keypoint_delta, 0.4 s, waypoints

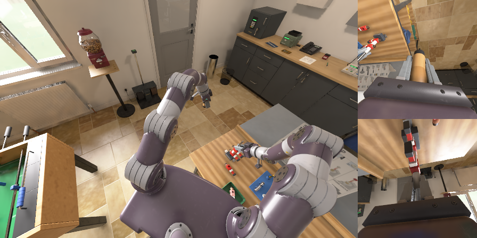R 399 789 348, -32 77 55, -87 -1 -50, 18. L 194 632 597, 34 94 6, -17 0 99, 31. Base. Camera 959, 0 80 60, 100 0 0

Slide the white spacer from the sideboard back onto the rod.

R499505500484501491515501508 L499500500502499489499499509 B500500500
